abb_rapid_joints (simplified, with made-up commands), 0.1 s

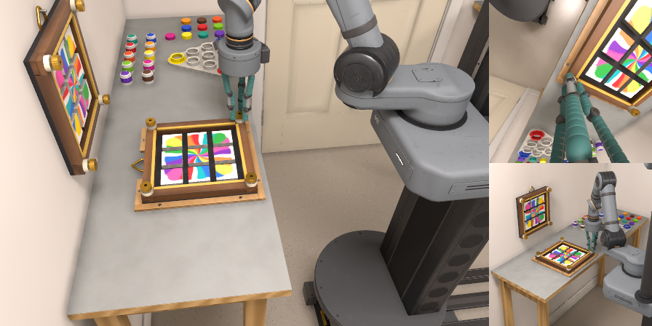R joints 7 31 23 127 -9 35 152, 450 -196 53, 0 0 -100, 31 95 0, 22. Torso joints 703. Camera 544 667 700, -9 -72 -69, -99 12 0
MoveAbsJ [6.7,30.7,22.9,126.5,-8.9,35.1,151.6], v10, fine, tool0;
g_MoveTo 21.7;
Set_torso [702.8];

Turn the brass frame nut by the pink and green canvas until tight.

MoveAbsJ [6.6,30.7,22.9,126.5,-9.0,35.1,152.4], v10, fine, tool0;
g_MoveTo 12.8;
